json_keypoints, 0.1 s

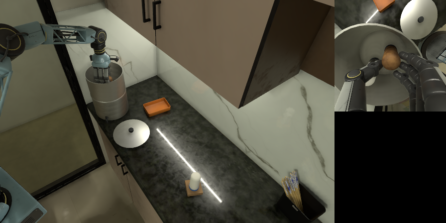R 864 300 302, 0 0 -100, -89 -46 0, 41, tips 0 -31 177, 30 30 179, 0 33 179, -30 20 178. Camera 161 -621 1141, 58 39 -72, 56 -83 1
{"arm": {"points": [863.9, 300.0, 422.5, 891.0, 313.8, 302.5, 837.0, 285.6, 302.5], "thumb": [0.0, -30.9, 177.1], "index": [30.3, 30.1, 179.1], "middle": [0.0, 33.4, 178.7], "ring": [-30.3, 20.0, 178.3]}}

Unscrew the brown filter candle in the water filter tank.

{"arm": {"points": [859.7, 298.9, 422.2, 875.7, 313.8, 302.2, 844.0, 283.7, 302.2], "thumb": [0.0, -11.9, 171.1], "index": [30.3, 18.1, 176.1], "middle": [0.0, 18.4, 175.7], "ring": [-30.3, 16.0, 176.3]}}
